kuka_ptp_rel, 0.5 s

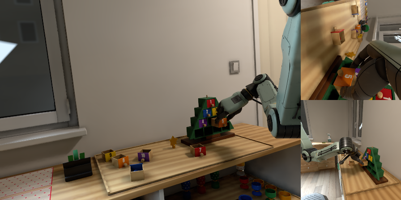R joints 98 26 89 57 -102 -127, 185 -593 140, 38 -60 -71, 84 54 -1, 30, tips 20 22 149, 20 88 150, 8 54 76, -13 51 67. Torso joints 618. Base. Camera 372 508 391, 16 -98 -10, -98 -15 -10

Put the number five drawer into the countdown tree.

PTP_REL {A1 -2.34, A2 3.56, A3 -5.53, A4 -1.63, A5 1.86, A6 -0.51}
GRIP(14.4)
